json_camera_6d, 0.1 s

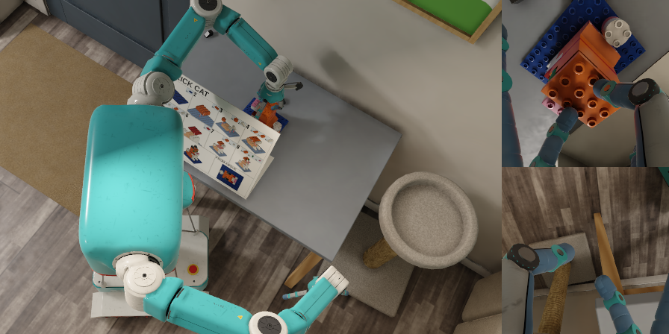R 199 400 1652, -11 39 91, -8 -92 38, 29, tips 0 -21 123, 96 0 109, 0 21 123, -96 0 108. L 61 -216 1841, -11 39 91, 81 57 -15, 23, tips 0 18 123, 80 0 120, 0 -19 122, -81 0 120. Base. Camera 1732, 11 -39 -92
{"right": {"position": [0.199, 0.400, 1.652], "rotation": [-0.991, 0.030, -0.132, -0.078, -0.920, 0.384], "gripper": 0.029, "thumb": [0.000, -0.021, 0.123], "index": [0.096, 0.000, 0.109], "middle": [0.000, 0.021, 0.123], "ring": [-0.096, 0.000, 0.108]}, "left": {"position": [0.061, -0.216, 1.841], "rotation": [0.581, -0.720, 0.380, 0.806, 0.573, -0.147], "gripper": 0.023, "thumb": [0.000, 0.018, 0.123], "index": [0.080, 0.000, 0.120], "middle": [0.000, -0.019, 0.122], "ring": [-0.081, 0.000, 0.120]}, "base": [0.000, 0.000, 0.000]}

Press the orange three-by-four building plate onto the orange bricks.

{"right": {"position": [0.199, 0.400, 1.652], "rotation": [-0.991, 0.029, -0.132, -0.078, -0.920, 0.384], "gripper": 0.030, "thumb": [0.000, -0.021, 0.123], "index": [0.096, 0.000, 0.109], "middle": [0.000, 0.022, 0.123], "ring": [-0.096, 0.000, 0.108]}, "left": {"position": [0.060, -0.217, 1.841], "rotation": [0.581, -0.719, 0.381, 0.807, 0.569, -0.157], "gripper": 0.009, "thumb": [0.000, 0.010, 0.118], "index": [0.080, 0.000, 0.120], "middle": [0.000, -0.006, 0.117], "ring": [-0.085, 0.000, 0.117]}, "base": [0.000, 0.000, 0.000]}
